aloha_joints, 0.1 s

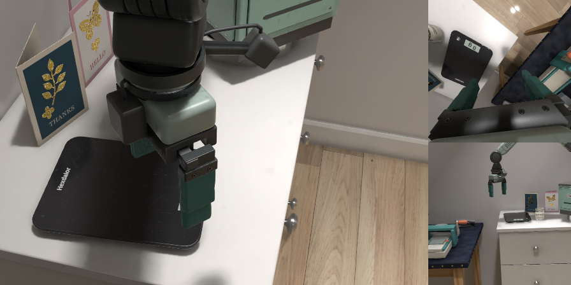R joints -51 46 -2 87 2 47 48, 357 390 192, 0 0 -100, 0 100 0, 94. Camera 516 720 608, -38 -59 -71, -85 52 2
[-0.891, 0.800, -0.037, 1.520, 0.037, 0.822, 0.839, 1.00]

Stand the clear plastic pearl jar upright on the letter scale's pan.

[-0.891, 0.800, -0.037, 1.520, 0.037, 0.822, 0.839, 1.00]
